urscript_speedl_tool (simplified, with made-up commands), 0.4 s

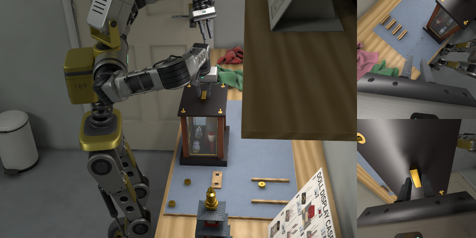R 43 910 1602, 3 97 26, -99 0 13, 26. L 81 831 1978, 19 87 -46, -92 0 -38, 20. Base. Camera 1186, -3 54 84, 100 6 0

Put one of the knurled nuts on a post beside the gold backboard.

right: speedl(in_tool([0.038, -0.081, -0.119, 0.04, 0.22, 0.22]), a=5)
right: rq_move(173)
left: speedl(in_tool([0.000, 0.000, 0.000, 0.00, 0.00, 0.00]), a=5)
left: rq_move(209)
set_base([0.000, 0.000, 0.000])
